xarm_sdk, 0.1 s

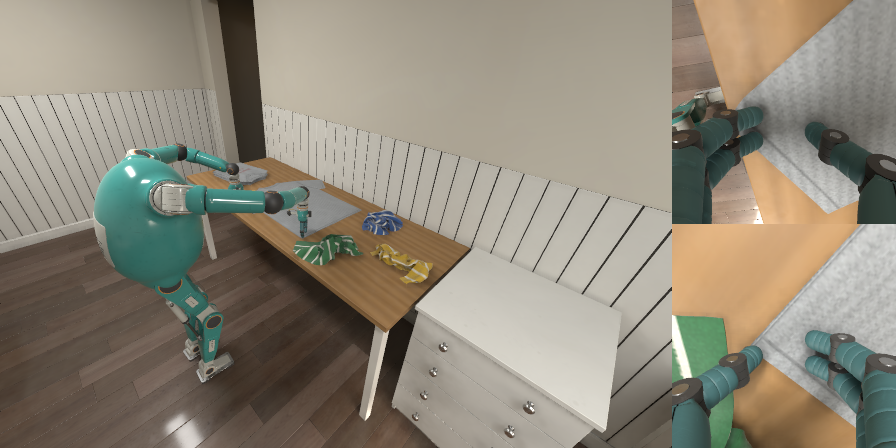R 570 -259 822, 0 0 -100, 71 70 0, 34, tips 0 -26 146, 12 25 147, -12 25 147. L 469 245 823, 1 -1 -100, 98 -21 1, 33, tips 0 26 145, 12 -25 146, -12 -25 146. Base. Camera -240 -1249 1666, 63 58 -52, 70 -71 5
right.set_servo_cartesian([570.1, -259.0, 821.8, -179.9, 0.3, 134.6])
right.set_gripper_position(230)
right.move_thumb(0.0, -26.2, 145.7)
right.move_index(11.5, 25.0, 146.8)
right.move_middle(-11.5, 25.0, 146.8)
left.set_servo_cartesian([469.1, 244.9, 822.9, 179.6, 0.4, 78.1])
left.set_gripper_position(225)
left.move_thumb(0.0, 25.8, 145.2)
left.move_index(11.5, -24.7, 146.5)
left.move_middle(-11.5, -24.7, 146.5)
base.move(0.0, 0.0, 0.0)

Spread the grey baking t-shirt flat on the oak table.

right.set_servo_cartesian([570.1, -259.0, 818.8, -179.9, 0.3, 134.6])
right.move_thumb(0.0, -26.6, 146.2)
right.move_index(11.5, 25.1, 146.9)
right.move_middle(-11.5, 25.1, 146.9)
left.set_servo_cartesian([469.1, 244.9, 820.9, 179.6, 0.4, 78.1])
left.set_gripper_position(226)
left.move_thumb(0.0, 25.4, 145.7)
left.move_index(11.5, -25.0, 146.5)
left.move_middle(-11.5, -25.0, 146.5)
base.move(0.1, 0.3, 0.0)
